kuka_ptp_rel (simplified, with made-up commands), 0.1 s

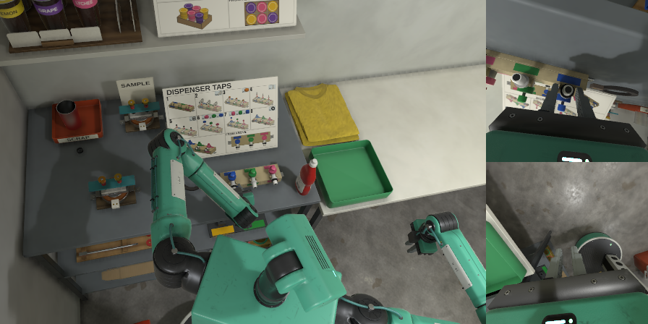R joints 68 85 -75 116 -94 85 -77, 452 -479 167, -1 0 -100, -95 -30 0, 17. L joints 84 27 -130 120 -160 99 -35, 532 193 49, 74 38 -55, -50 86 -8, 33. Torso joints 725. Base. Camera -206 86 1453, 53 6 -85, 28 -96 10

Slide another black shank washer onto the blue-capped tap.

L: PTP_REL {A1 1.03, A2 0.33, A3 0.51, A4 0.25, A5 1.65, A6 -0.54, A7 -1.40}
